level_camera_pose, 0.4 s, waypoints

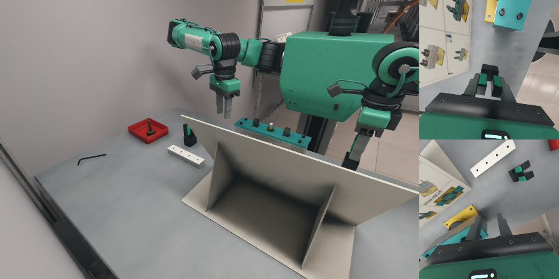R 41 304 630, 0 100 1, -50 -1 87, 36. L 361 307 404, 0 100 0, 60 0 80, 44. Base. Camera 474, -1 55 83, 100 2 0
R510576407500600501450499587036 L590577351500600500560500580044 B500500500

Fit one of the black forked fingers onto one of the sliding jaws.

R498578413500600501404500529075 L583561361500600500560500580034
